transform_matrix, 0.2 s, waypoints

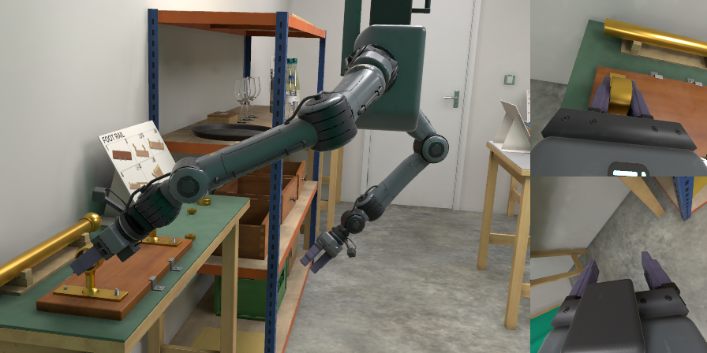R 202 -191 658, 64 25 -72, -32 -77 -55, 79. L 578 660 938, 77 0 -64, 0 -100 0, 30. Base. Camera 31 1678 1367, 17 -96 -21, -98 -18 3
right matrix: 0.696 -0.319 0.643 0.202 -0.585 -0.772 0.250 -0.191 0.416 -0.550 -0.724 0.658; gripper: 0.079
left matrix: 0.643 0.000 0.766 0.578 0.000 -1.000 0.000 0.660 0.766 0.000 -0.643 0.938; gripper: 0.030
base: 0.000 0.000 0.000

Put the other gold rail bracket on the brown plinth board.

left matrix: 0.643 0.008 0.766 0.578 0.005 -1.000 0.007 0.660 0.766 0.000 -0.643 0.937; gripper: 0.054
